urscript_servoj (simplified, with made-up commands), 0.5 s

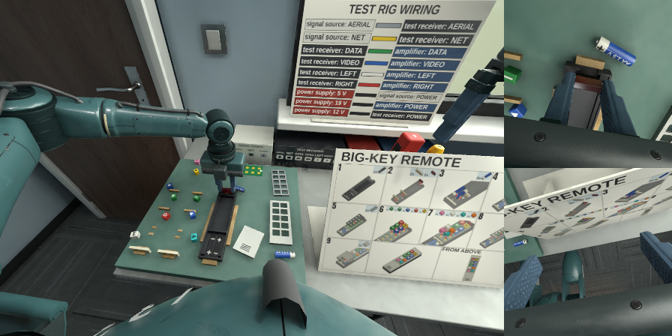R joints 126 63 -93 106 -65 112 -133, 379 -307 346, 1 1 -100, 0 -100 -1, 110. L joints 96 32 -108 97 93 -75 64, 466 129 72, 0 0 -100, 0 -100 0, 29. Torso joints 323. Base. Camera 111 10 496, 72 9 -68, 12 -99 0
right: servoj([2.1907, 1.1031, -1.6160, 1.8446, -1.1410, 1.9634, -2.3169])
right: rq_move(0)
left: servoj([1.6762, 0.5642, -1.8923, 1.7003, 1.6300, -1.3020, 1.1104])
left: rq_move(188)
set_torso([0.323])
set_base([0.000, 0.000, 0.0000])

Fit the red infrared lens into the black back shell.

left: servoj([1.6548, 0.5612, -1.8994, 1.6904, 1.6123, -1.2857, 1.1085])
left: rq_move(201)
set_base([0.000, 0.000, 0.0002])
